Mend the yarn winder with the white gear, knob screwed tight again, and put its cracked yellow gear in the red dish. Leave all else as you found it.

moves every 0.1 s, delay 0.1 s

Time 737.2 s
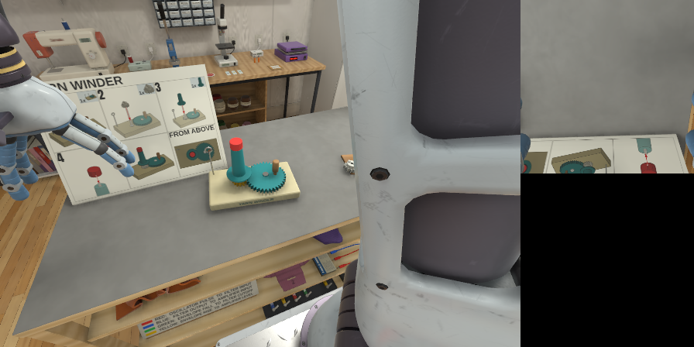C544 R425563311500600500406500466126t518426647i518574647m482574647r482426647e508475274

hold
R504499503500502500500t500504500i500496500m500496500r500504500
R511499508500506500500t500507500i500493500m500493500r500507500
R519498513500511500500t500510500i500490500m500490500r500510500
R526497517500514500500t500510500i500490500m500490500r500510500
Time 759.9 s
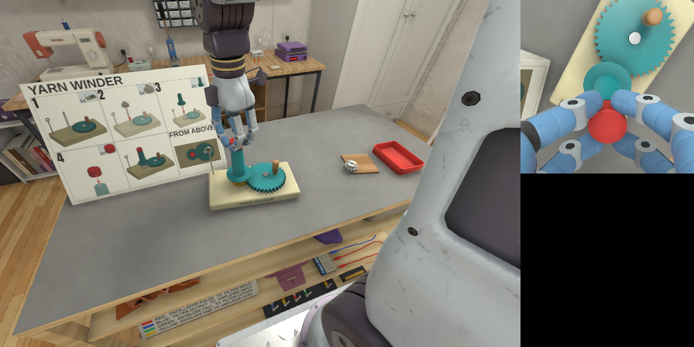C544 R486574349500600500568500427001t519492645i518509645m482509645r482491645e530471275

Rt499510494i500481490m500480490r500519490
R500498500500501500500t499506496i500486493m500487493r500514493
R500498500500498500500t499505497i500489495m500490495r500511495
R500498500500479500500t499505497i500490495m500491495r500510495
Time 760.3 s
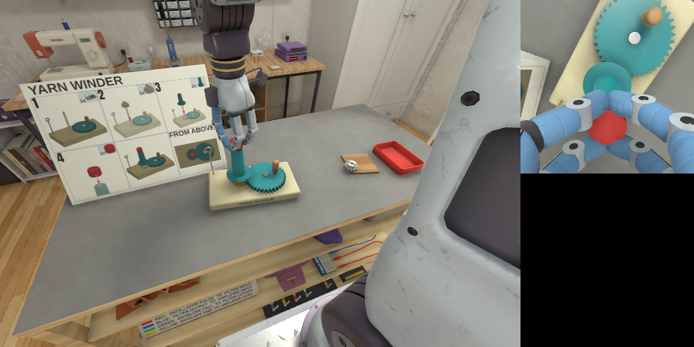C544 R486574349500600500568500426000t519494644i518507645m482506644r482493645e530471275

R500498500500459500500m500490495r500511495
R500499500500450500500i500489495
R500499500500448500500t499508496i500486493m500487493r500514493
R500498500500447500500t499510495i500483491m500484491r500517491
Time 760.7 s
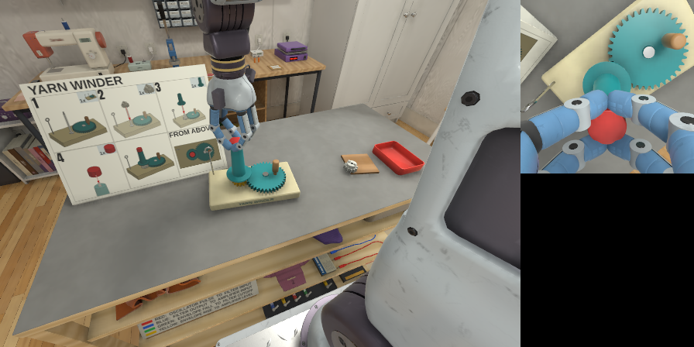C544 R486574349500600500597500477000t519494644i518507645m482506644r482492645e530471275

R500498500500447500500t499512494i500481489m500481490r500520489
R500499500500448500500i500480489m500480489r500521489
R500498500500448500500m500481489r500520489
R500498500500447500500i500481490m500482490
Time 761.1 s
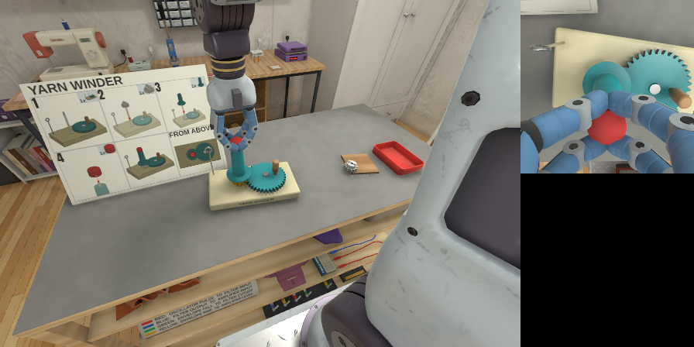C544 R486574349500600500585500552000t519495644i518507644m482506644r482493644e530471275

R500498500500447500500t499510494i500482490m500483490r500518490
R500498500500447500500t499510495m500484491r500518491
R500498500500448500500i500483491
R500498500500448500500
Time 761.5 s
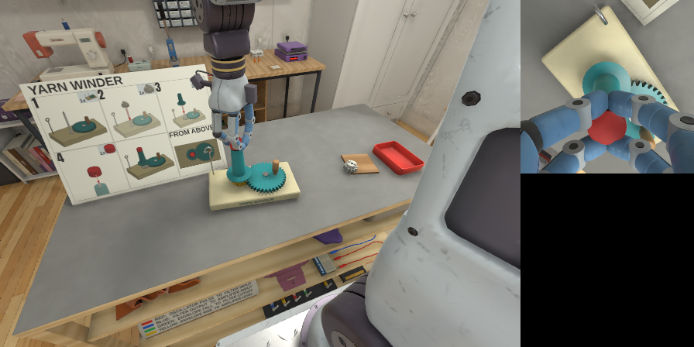C544 R486574349500600500513500599000t519495644i518507644m482506644r482493645e530471275

R500498500500447500500
R500498500500447500500
R500498500500451500500t499509495i500484491m500485492r500517491
R500498500500470500500
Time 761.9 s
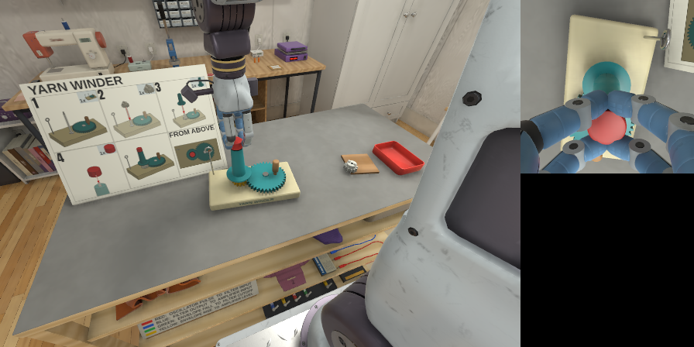C544 R486574349500600500447500585000t519495644i518507644m482506644r482493645e530471275

R500498500500489500500i500484492r500516492
Rt499507497i500487494m500488494r500513494
Rt499505498i500490496m500491496r500510496
Ri500490495r500510495
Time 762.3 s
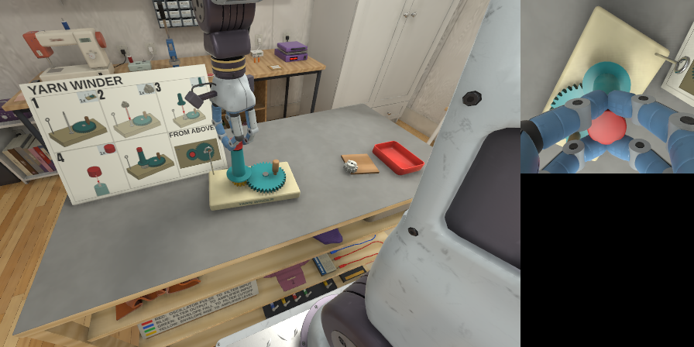C544 R486573349500600500433500574000t519494645i518507645m482507645r482492645e530471275

Rt499505498m500492496
Rt499504498i500492496m500493496r500509496
R500497500r500508496
Rt499503498i500493497m500494497r500507497
Rm500493497r500508497
Rt499505498i500491496m500491496r500510496
Rt499508496i500487493m500488493r500514493
R500498500500488500500t499509495i500485492m500486492r500515492
R500498500500467500500t499508496i500486493m500487493r500514493
R500497500500453500500i500487494m500488494r500513494
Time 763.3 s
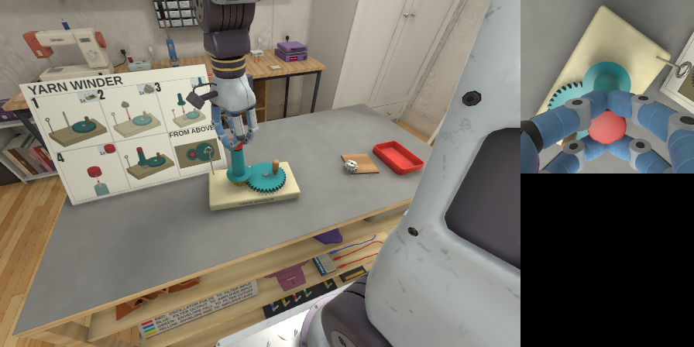C544 R486573349500600500413500549000t519494644i518507645m482506644r482493645e530471275

R500497500500448500500i500486493m500487493r500514493
R500497500500447500500
R500497500500448500500
R500497500500448500500
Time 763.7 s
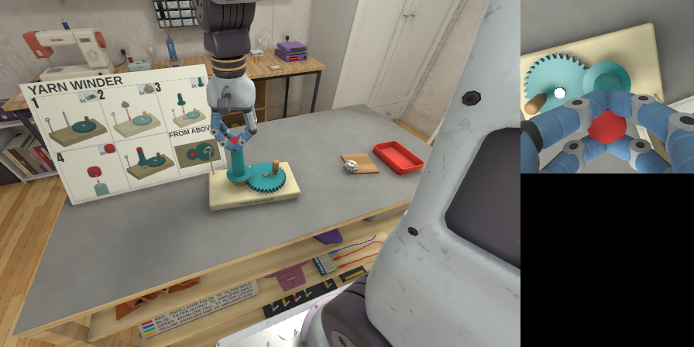C544 R486573349500600500403500474000t519494644i518507645m482506644r482493645e530471275

R500497500501447500500
R500497500501447500500i500487493m500488494r500513493
R500497500500448500500
R500497500500448499500
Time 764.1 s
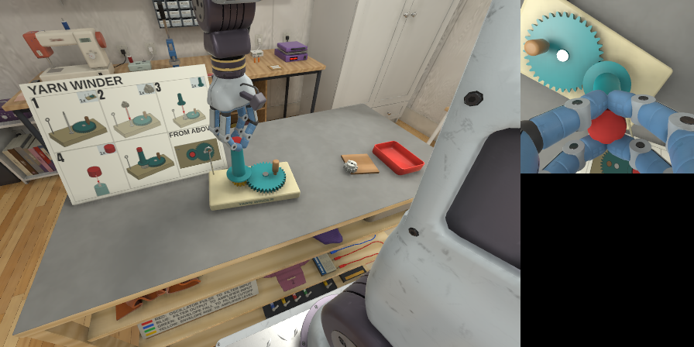C544 R486573349500600500442500419000t519494644i518507645m482506644r482493645e530471275

R500497500500447500500
R500497500500447500500
R500497500500448500500
R500497500501459500500
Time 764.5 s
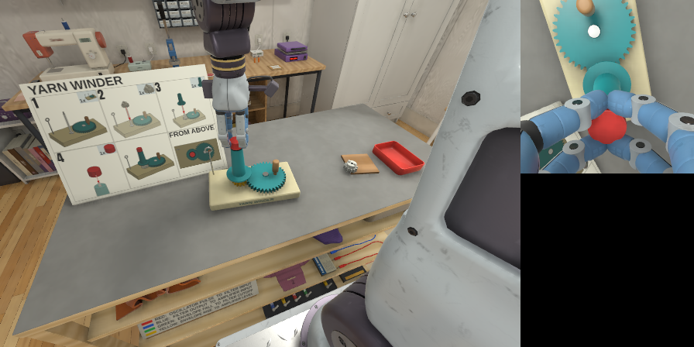C544 R486573349500600500517500401000t519494644i518507645m482506644r482493645e530471275

R500497500501480500500
R500497500500495500500
hold
hold
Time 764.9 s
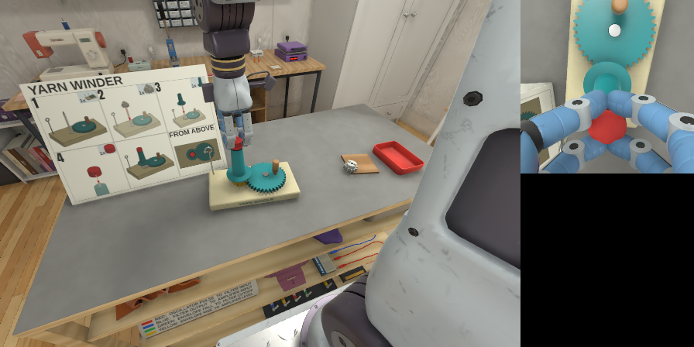C544 R486573349500600500534500406000t519494644i518507645m482506644r482493645e530471275

R500497500500501500500t499504497i500490495m500491495r500510495
R500497500500502500500t499494500i500502499m500502499r500498499
R500497500500505500500t499483502i500515502m500516502r500485502
R500497500500510500500t499480502i500520502m500520502r500481502
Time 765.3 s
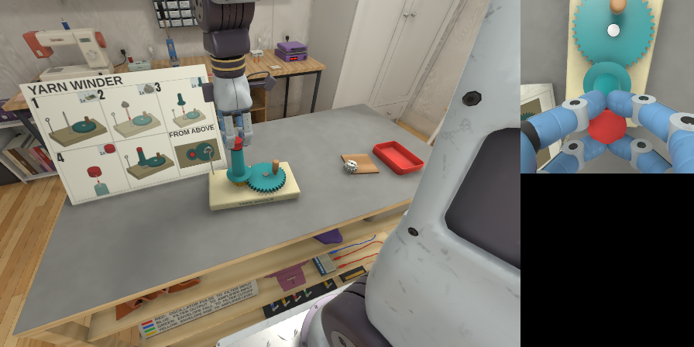C544 R486573349500600500530500405006t519488645i518510645m482510645r482490645e530471275

R500498500500525500500t500481502i500520502m500520502r500480502
R500501500500541500500t500492501i500511501m500511501r500490501
R500501500500548500500t500499500i500503500m500504500
R500501500500549500500m500499500
